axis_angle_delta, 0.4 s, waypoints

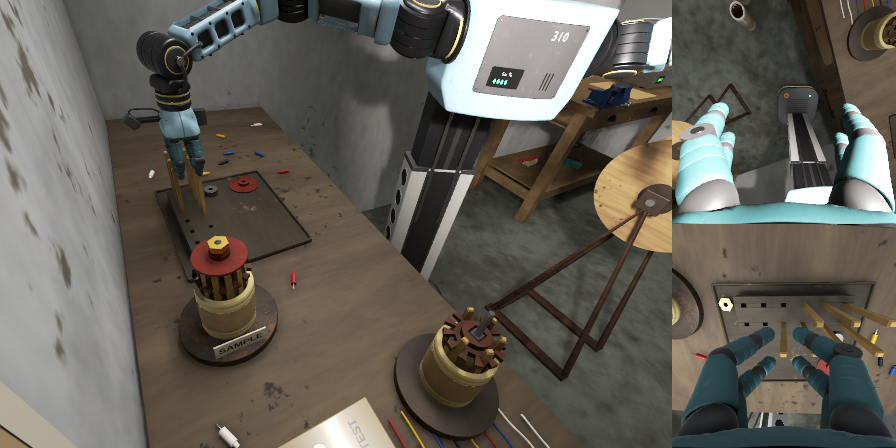R 178 -701 1001, 0 0 -100, -88 -48 0, 18, tips 19 -17 131, 19 17 131, -19 17 131, -19 -17 131. L 421 150 1259, 0 0 -100, 0 -100 0, 112, tips 19 66 131, 19 -66 131, -19 -66 131, -19 66 131. Base. Camera 819 -469 1390, -76 13 -63, 7 99 11

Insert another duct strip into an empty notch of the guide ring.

right position: 0.1 -0.1 -2.0; rotation: 0.11 0.07 -0.99 0.5; gripper: 1.7; thumb: 0.0 0.0 0.0; index: 0.0 0.0 0.0; middle: 0.0 0.0 0.0; ring: 0.0 0.0 0.0
left position: 0.0 0.0 0.0; rotation: -0.79 -0.62 0.03 0.1
base: 0.0 0.0 0.0
